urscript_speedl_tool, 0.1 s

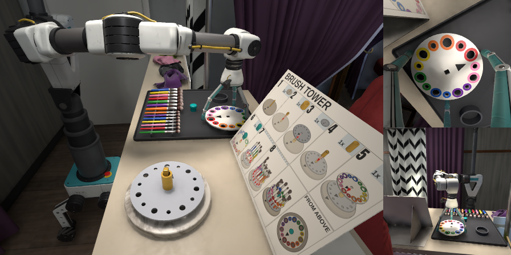R 147 438 733, 0 100 0, -61 0 79, 175, tips 0 -102 197, 89 52 196, -89 52 196. Base. Camera 466, 0 56 83, 100 0 0

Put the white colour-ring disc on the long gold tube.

speedl(in_tool([0.000, 0.000, 0.000, 0.00, 0.00, 0.00]), a=5)
rq_move(10)
set_thumb([0.000, 0.148, 0.033])
set_index([-0.208, -0.127, 0.057])
set_middle([0.209, -0.119, 0.056])
set_base([0.000, 0.000, 0.00])
